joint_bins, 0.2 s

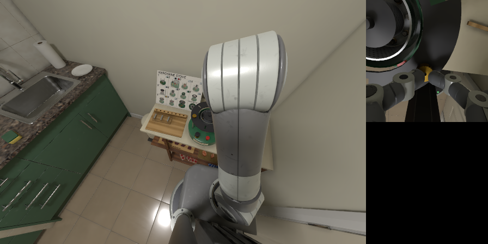R joints -57 23 -60 128 14 51 54, 464 20 1052, 0 -2 -100, 2 -100 2, 4, tips 0 -15 172, 30 98 175, 0 12 175, -30 98 175. Torso joints 853. Base. Camera 7 173 1709, 53 12 -84, 23 -97 0

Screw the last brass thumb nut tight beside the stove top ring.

115 142 109 127 143 140 185 0 128 128 128 128 128 128 128 128 128 128 128 128 128 128 128 128
